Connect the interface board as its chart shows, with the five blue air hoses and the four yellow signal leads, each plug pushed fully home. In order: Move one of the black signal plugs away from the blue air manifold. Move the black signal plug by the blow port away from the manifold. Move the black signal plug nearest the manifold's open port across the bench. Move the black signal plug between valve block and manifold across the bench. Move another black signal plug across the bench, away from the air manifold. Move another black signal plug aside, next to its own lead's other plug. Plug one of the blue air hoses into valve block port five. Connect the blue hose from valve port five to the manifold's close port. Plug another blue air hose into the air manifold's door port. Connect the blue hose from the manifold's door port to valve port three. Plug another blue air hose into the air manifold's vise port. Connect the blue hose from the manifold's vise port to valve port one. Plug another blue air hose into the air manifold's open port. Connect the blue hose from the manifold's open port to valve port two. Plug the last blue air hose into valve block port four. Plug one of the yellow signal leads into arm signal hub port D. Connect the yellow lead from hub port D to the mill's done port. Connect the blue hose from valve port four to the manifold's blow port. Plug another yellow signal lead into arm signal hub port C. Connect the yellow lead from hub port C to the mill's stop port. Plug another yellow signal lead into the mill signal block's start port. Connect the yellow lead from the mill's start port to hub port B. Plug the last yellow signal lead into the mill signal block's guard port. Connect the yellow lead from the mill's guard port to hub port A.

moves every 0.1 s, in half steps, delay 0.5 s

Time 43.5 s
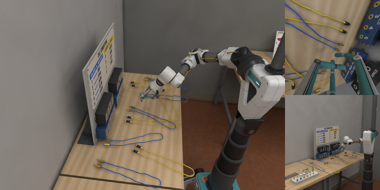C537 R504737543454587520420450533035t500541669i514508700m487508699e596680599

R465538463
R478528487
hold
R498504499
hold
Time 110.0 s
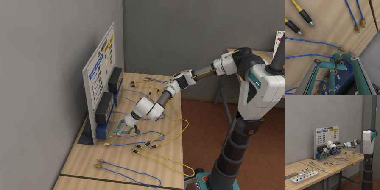C537 R467749473449586502414449505023t500541669i507502698m493502698e562692543

R527466633501496498500
R521486641
R520494643500496500500
R519496645500496500500
R519496645500496500500e578466608
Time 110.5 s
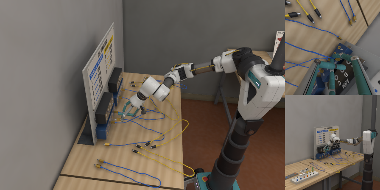C537 R475723487450586502414450504023t500541669i507502698m493502698e563685557

R519496645501496498500
R520496643501496498500
R520496643500496500500
R520498643500496500500
R519500645502496501500
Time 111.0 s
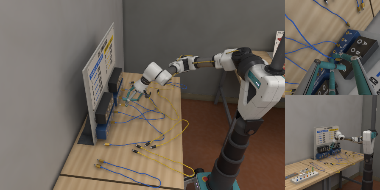C537 R479719514450586500414450501023t500541669i507502698m493502698e574681580

R519512640502496501500
R519540627502496501500
R517570609500496500500
R518600590
R513614575
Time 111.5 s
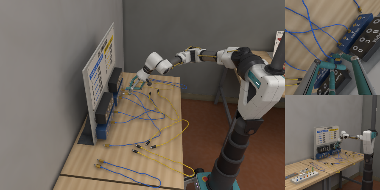C537 R483719543450587499413450499023t500541669i507501698m493502698e591673598

R502612560e521512505
R487600550
R470574533
R461550517
R468524507
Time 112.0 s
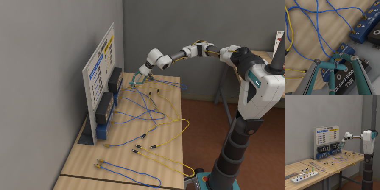C537 R486729568450587498413450496023t500541669i507502698m493502698e605667608

R483508500
hold
hold
hold
hold
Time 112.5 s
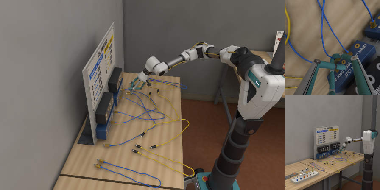C537 R484747578450587498413450496023t500541669i507501698m493502698e606671607

hold
R502496494502514501500
R502496494502528501500
R501498491500528503500
hold
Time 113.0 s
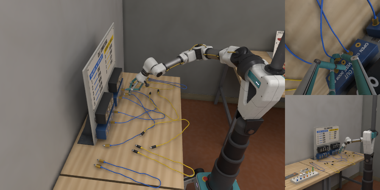C537 R480749579450587498413450496023t500541669i507501698m493502698e604673606

hold
R503496500500502500500
hold
hold
hold
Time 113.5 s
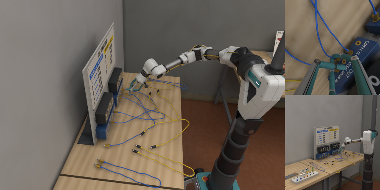C537 R480749578450587502413450503023t500541669i507501698m493502698e603675605

R494496498
R484496499500502500500
R478494500
R478494500
R483494500502502501500
R488496499
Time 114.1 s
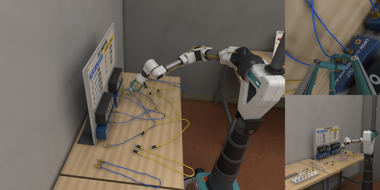C537 R480749578450586505414450508023t500541669i507501698m493502698e603675604

R488496499
R490496500
R490496500
R491498499
R490498498
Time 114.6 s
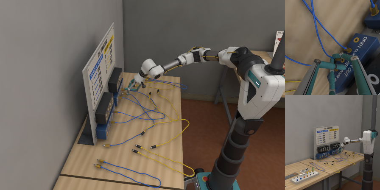C537 R477749579450586505414450509023t500541669i507501698m493502698e600677602

R490498498
hold
R494496501
hold
hold
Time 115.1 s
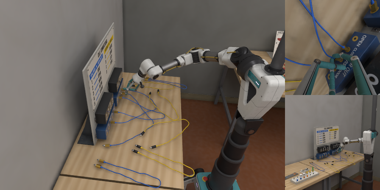C537 R474749579450586506414449509023t500541669i507501698m493502698e598678601

hold
hold
R491496499500500507500
R486496500501500513500
R480496501502500518500
